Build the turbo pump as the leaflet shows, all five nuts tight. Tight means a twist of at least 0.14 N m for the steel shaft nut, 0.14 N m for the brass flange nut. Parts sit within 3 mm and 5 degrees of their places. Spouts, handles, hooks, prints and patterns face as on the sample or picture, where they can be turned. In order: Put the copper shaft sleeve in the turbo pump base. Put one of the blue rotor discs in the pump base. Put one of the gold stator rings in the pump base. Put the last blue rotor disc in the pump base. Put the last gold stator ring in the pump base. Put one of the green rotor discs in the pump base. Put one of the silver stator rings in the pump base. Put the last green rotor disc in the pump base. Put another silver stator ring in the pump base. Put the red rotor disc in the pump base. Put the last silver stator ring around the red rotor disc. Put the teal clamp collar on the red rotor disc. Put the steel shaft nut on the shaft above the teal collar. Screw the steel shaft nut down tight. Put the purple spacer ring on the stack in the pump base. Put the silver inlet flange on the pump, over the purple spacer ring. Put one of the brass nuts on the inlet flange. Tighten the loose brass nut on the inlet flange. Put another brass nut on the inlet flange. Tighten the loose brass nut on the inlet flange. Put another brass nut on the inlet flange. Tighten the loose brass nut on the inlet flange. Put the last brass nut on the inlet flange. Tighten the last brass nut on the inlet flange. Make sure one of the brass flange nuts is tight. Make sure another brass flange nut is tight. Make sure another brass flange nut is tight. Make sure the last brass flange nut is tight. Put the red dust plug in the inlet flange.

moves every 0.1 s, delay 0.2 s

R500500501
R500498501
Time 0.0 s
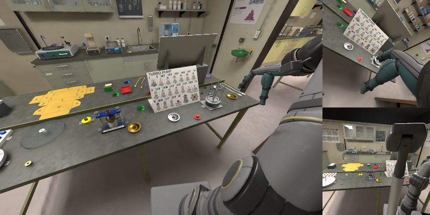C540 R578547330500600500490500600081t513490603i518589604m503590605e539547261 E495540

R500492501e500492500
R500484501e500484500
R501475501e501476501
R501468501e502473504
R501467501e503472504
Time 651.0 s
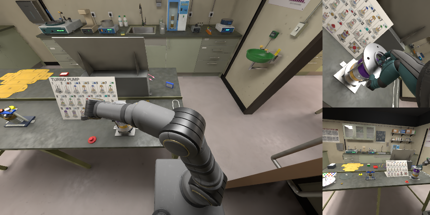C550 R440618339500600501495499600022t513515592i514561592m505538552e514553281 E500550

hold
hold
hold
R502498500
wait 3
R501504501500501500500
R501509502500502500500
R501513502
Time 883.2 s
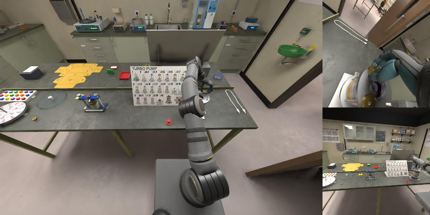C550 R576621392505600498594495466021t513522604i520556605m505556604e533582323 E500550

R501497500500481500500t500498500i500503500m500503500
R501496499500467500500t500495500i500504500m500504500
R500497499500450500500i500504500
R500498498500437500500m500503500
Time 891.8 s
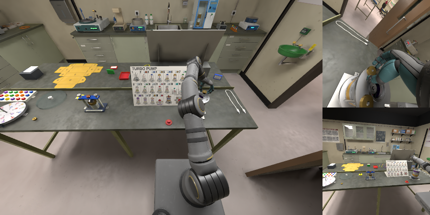C550 R576620392505600498595495470033t513516605i520562605m505562605e532580321 E500550

R501499498500438500500
R501501498500430500500
R500503499500427500500
R500502499501431500500
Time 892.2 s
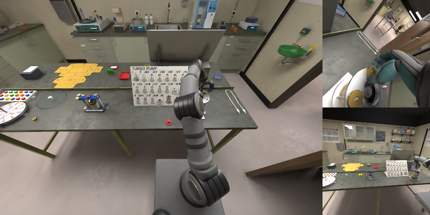C550 R577619392504600500598496517033t513516605i520562605m505562605e526566310 E500550

R501500500501435500500
R502498500501439500500
R503498501501441500500
R503497501501441501500
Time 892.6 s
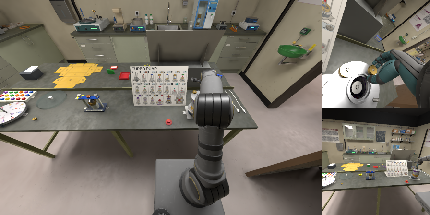C550 R576621392502600503556496583033t513516605i520562605m505562605e538553296 E500550

R504498502501437501500
R505498502501432502500t493501500
R506498502502428502500t490500500
R508498502502427502500
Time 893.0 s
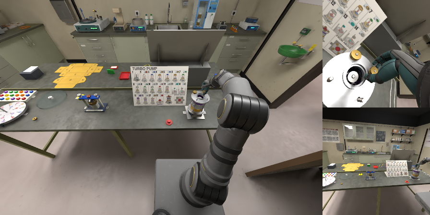C550 R575620392501600503492497600034t521516605i520562605m505562605e554553294 E500550

R504501501501433503500
R502504500500443502500t499500500
R502505498500462501500t501500500
hold
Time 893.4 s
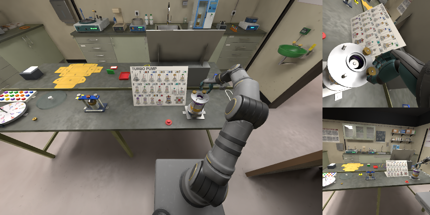C550 R576620393497600503422496563033t512516605i520562605m505562605e568567306 E500550

R501501498500493500500
R500500499
hold
hold
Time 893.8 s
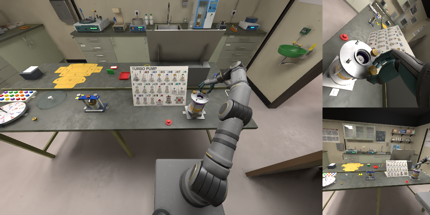C550 R576621392496600502406495534033t512516605i520562605m505562605e571580314 E500550

hold
Rt500503500i500498500m500498500
Rt500506500i500495500m500495500
hold
Rt500505500i500495500m500495500
Rt500500499i500495500m500495500
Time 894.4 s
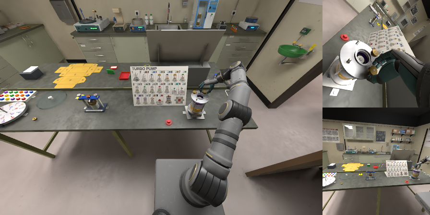C550 R576621392496600502406495534029t513519605i520560605m505560605e571581315 E500550

Rt500501500i500497500m500498500
Rt501510498i499497499m500497499
Rt502521494i499493498m500493497
Rt503529489i498488496m500489495
Rm500488495
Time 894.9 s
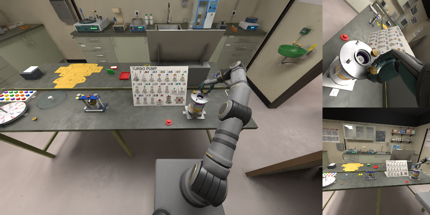C550 R576621392496600502406495534022t512521605i520556605m505555605e571581315 E500550

R499499501t504528488i498485495m500486494
Rt504529488
R499499501500501500500
R499499500500507500500t504530487
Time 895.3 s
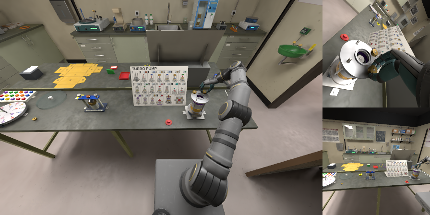C550 R576621392496600502406495534018t512524604i520555605m506555605e571581315 E500550

R499499500500514500500t504529488
R499499500500521500500
R499499500500524500500t504527489i498487496m498488495e490466480
R499499500500525500500t505526490i498488496
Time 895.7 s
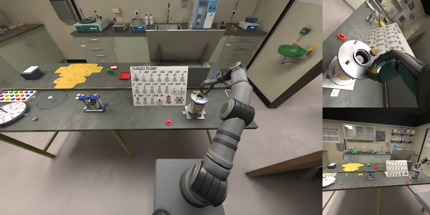C550 R576621392496600502409495542018t512523604i520555605m506554605e571578313 E500550

R499499500500524500500t505525490i498489496m499489495
R500499500500518500500t505524491m500490496
hold
hold
